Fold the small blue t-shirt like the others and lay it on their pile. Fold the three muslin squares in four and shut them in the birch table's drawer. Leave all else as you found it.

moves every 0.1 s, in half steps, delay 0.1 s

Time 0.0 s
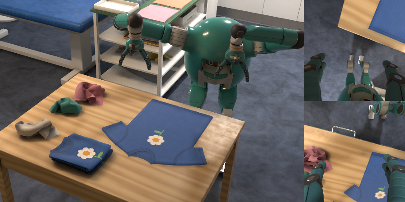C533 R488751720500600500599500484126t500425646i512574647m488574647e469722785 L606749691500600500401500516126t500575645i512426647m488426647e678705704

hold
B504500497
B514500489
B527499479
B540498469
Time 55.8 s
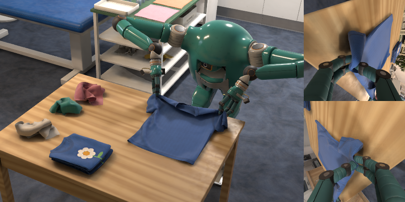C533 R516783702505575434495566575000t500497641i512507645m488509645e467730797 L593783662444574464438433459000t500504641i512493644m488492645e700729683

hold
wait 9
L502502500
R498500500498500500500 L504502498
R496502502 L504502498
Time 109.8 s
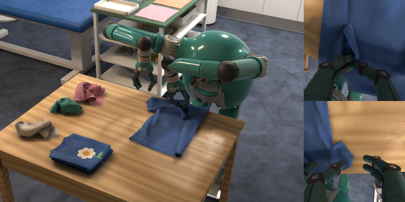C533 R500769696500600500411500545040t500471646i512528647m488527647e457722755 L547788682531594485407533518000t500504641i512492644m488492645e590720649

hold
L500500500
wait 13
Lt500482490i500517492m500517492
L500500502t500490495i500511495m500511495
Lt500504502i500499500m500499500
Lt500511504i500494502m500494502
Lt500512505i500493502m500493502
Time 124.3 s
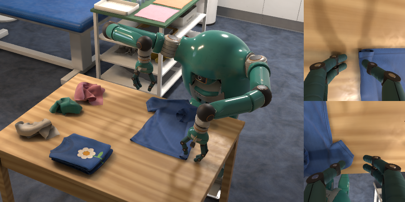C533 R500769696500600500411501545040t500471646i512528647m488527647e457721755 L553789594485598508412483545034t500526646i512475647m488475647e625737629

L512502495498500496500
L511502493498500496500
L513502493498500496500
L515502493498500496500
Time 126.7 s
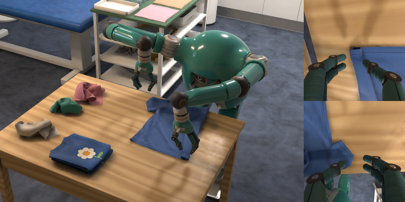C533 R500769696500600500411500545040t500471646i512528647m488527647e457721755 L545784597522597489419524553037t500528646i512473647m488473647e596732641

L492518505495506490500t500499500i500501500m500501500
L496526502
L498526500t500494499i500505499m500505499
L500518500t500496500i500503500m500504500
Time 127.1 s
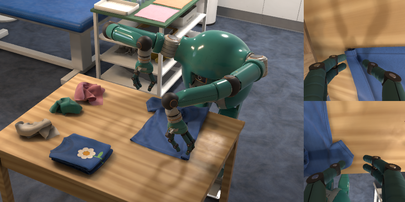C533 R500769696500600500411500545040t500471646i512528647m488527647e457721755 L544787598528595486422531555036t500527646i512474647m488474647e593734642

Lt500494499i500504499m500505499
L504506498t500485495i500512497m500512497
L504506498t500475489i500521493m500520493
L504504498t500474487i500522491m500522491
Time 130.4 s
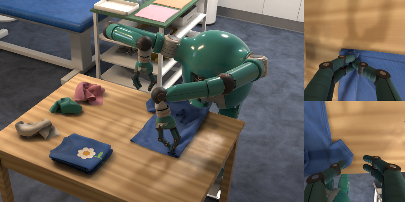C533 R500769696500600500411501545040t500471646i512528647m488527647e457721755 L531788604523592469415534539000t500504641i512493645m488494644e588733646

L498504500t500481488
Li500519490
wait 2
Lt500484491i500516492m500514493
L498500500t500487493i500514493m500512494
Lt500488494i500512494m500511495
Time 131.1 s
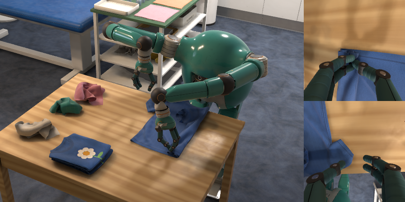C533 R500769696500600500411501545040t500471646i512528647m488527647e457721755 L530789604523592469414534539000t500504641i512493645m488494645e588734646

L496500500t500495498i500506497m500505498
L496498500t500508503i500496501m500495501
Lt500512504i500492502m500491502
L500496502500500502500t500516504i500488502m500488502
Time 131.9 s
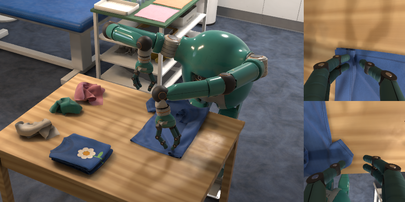C533 R500769696500600500411501545040t500471646i512528647m488527647e457721755 L530786605519594473412528538022t500520646i512481647m488481647e589733646

L504462504507494513500
L504474504505496508500i500498500
L500488502
L498498500502500500500
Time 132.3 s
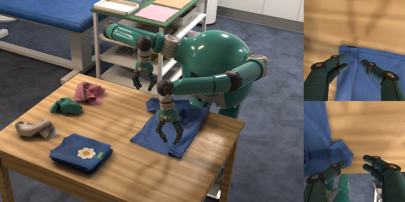C533 R500769696500600500411501545040t500471646i512528647m488527647e457721755 L530779606512597478409520536029t500524646i512477647m488478647e593728643

hold
hold
R504500498502506500500 L509496509502492502500t500502500i500499500m500498500
R508500495502514500500 L518492519502486504500t500504500i500497500m500496500
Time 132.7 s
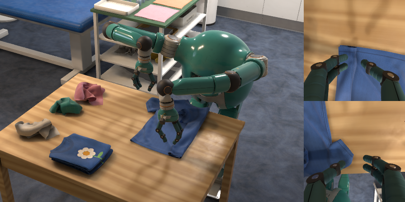C533 R500769696500600500412500547040t500471646i512528647m488527647e457721755 L530778606512597479408519534030t500524646i512477647m488477647e594728643

R513500493500522498500 L526488526504478506500
R517500492500528496500 L533486535507472507500t500503500i500497500m500497500
R521502492500530496500 L535486539507468507500t500503500i500496500m500497500e546482478
R521502490500532496500e505492488 L535486539507468507500t500503500i500496500m500497500
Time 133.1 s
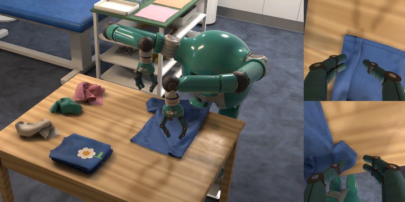C533 R504769694502600500422502563040t500471646i512528647m488527647e458721752 L537776613510598484402513516038t500528646i512473647m488473647e604725638

R523502490500532496500 L533488539507468507500t500504500i500496500m500496500
R525500488500532496500 L533490539509468507500i500497500
R527502488500530496500 L533492539509468507500t500504500i500496500m500496500
R527502488499530494500 L533492539509468507500
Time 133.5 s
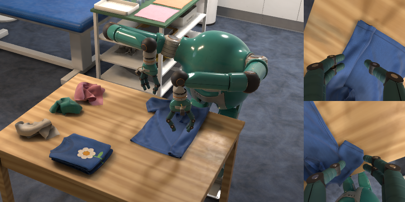C533 R509769691505600499439504579040t500471646i512528647m488527647e459720748 L544774622507599491400507493047t500532646i512469647m488469647e614724634

R527504490499532494500 L534494541507468507500t500504500i500496500m500496500
R529504489500532496500 L534496541507468507500
R529502487500530496500 L531498539509468507500t500504500i500495500m500495500
R531502487500530496500 L531498539509470507500
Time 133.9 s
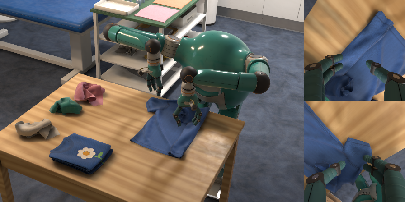C533 R516770689508600497459506591040t500471646i512528647m488527647e460719744 L551773631502600497405501470055t500536646i512465647m488465647e624723632

R533502487502532496500 L532500541509470507500t500504500i500496500m500496500
R535504487501532494500 L534500543506470505500t500504500i500497500m500497500e544492496
R539504485501532494500 L534504547506470505500t500504500i500496500m500496500e544490498
R541504484503532494500 L536504551506472505500t500503500m500496500
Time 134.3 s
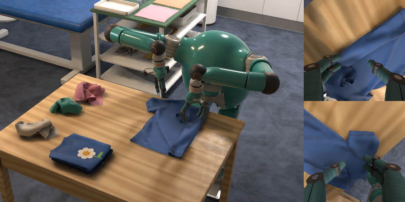C533 R523771686511599495483507598040t500471646i512528647m488527647e462718738 L558773641497600502414498449063t500541646i512461647m488461647e633721631

R545504484503532494500 L538508551508472505500t500504500i500496500m500496500
R547504484503532494500 L536508551508470505500t500504500i500496500m500496500
R549504482501532494500e521490462 L534510551508470505500t500504500i500496500
R549506482501534494500e523486464 L534512549508472505500t500504500i500496500m500496500
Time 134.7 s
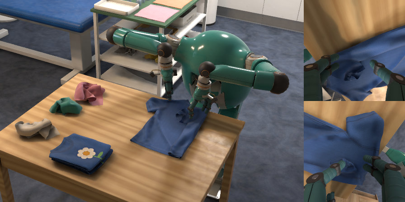C533 R534771682514599495507504600040t500471646i512528647m488527647e466716729 L565775652491599506427498432072t500545646i512456647m488456647e643722631

R549506482501534494500 L532514545508472505500i500497500
R549506484503532494500 L530514542506470505500t500504500i500496500m500496500
R545508484503532494500 L525516534506470505500
R543508484501532494500 L518516527506472505500t500503500i500497500m500497500
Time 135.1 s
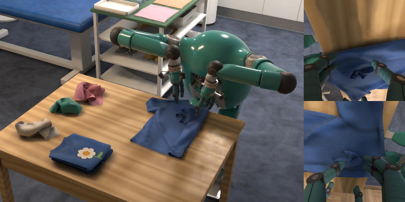C533 R544773679517598493531501595040t500471646i512528647m488527647e471714721 L571778661485599508444498417080t500549646i512452647m488452647e650722632

R539508485501526494500 L512516519506478505500
R535508485502518496500 L507516511506484503500
R533512485500510498500 L504520506504490502500
R531514487 L502524504e500504500
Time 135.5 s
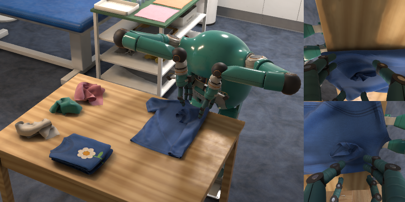C533 R552775675519598491545500589040t500471646i512528647m488527647e476714715 L573782664481598510455500411083t500551646i512451647m488451647e654724632

R529516487 L502528504
R527516488 L500528502
R521514490 L500524502
R513510493e511498489 L500516500
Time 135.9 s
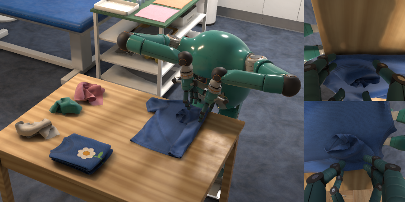C533 R558778673519598491545500589040t500471646i512528647m488527647e480715709 L573787665481598510455500411083t500551646i512451647m488451647e654725631

R506506497 L500508500
hold
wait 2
L500502500
hold
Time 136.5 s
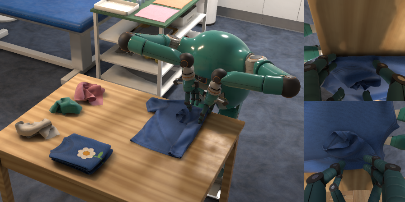C533 R558779672519598491545500589040t500471646i512528647m488527647e481715709 L573788665481598510455500411083t500551646i512451647m488451647e653726631

L500502502
L500502500
L500504500
hold
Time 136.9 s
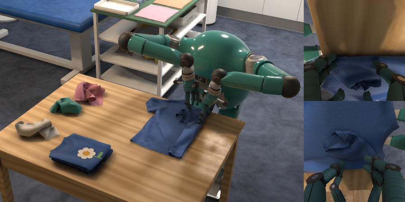C533 R558779672519598491545500589040t500471646i512528647m488527647e481715709 L573789665481598510455500411083t500551646i512451647m488451647e653726631

L500504500
hold
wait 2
L498502502
Lt500500499
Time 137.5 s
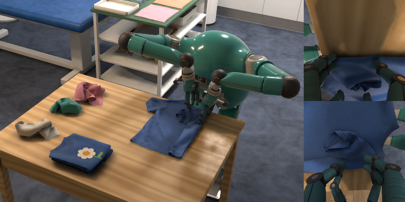C533 R558779672519598491545500589040t500471646i512528647m488527647e481715709 L573790665481598510455500411083t500551646i512451647m488451647e653727631

L500502500
hold
R500502498t500501500i500499500
R499508494 L500502500
R499516488t500504500i500497500m500497500
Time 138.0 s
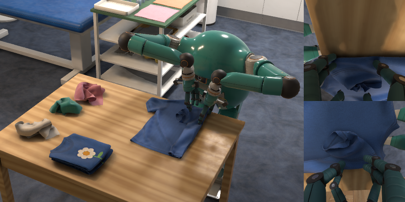C533 R558779672519598491545500589039t500471646i512528647m488527647e481715708 L573790665481598510455500411084t500551645i512451647m488451647e653727631

R498526482t500507498i500495499m500493498 L500502500
R498532480t500503500i500497500m500496500 L500502500
R496532480500502500500t500505499i500496499m500495499 Lt500500501
R495526484t500513496i500490497m500490497 L498502500
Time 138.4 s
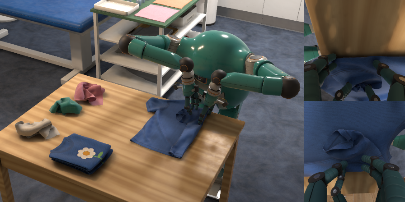C533 R558785668519598491545500589030t500476645i512524646m488523646e481719706 L573790665481598510455500411084t500551645i512451647m488451647e653727631

R495518488t500501500i500499500m500499500
R496512494t500508498i500493499m500493499 L500502500
R492508501t500495503i500502502m500503502
R484504505t500500501i500499500m500499500 L500502500
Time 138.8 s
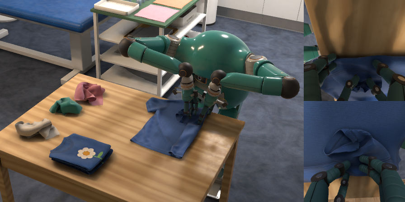C533 R557789666519598491545500589016t500484643i512518645m488516645e481721706 L573790665481598510455500411084t500551646i512451647m488451647e653727631

R477502510t500504499i500497499m500497499 Lt500499500
R471500515i500496499m500496499
R469500515t500496501i500503501m500504501 L500504500
R469502513t500493502
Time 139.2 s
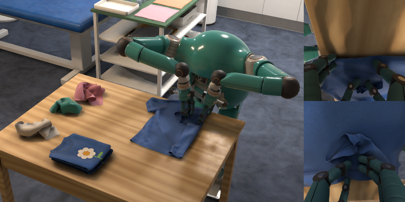C533 R552789669519598491546500589011t500486643i512516645m488514645e476721710 L573790665481598510455500411083t500551646i512451647m488451647e653727631

R477502510 L500502500i500499500
hold
hold
R500500500
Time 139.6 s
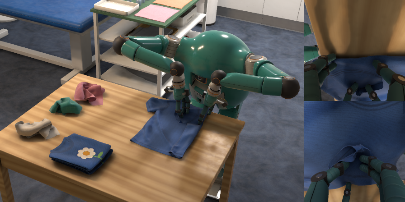C533 R548789670519598491545500589023t500480645i512520646m488520646e474722713 L573790665481598510455500411084t500551646i512450647m488451647e653727631

hold
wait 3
L500504500504500498500
L500504500506500496500t500500499i500500499
L500502500506500496500
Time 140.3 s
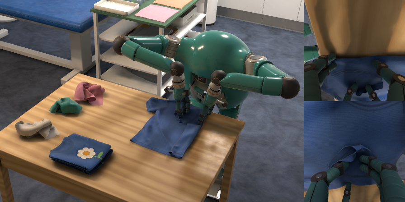C533 R548789671519598491546500589023t500479645i512520646m488520646e474722713 L573790665482598511455501411084t500551645i512450647m488451647e653727631

L500504502
Li500500501
Lt500500501i500500501
L500504500t500499501
hold
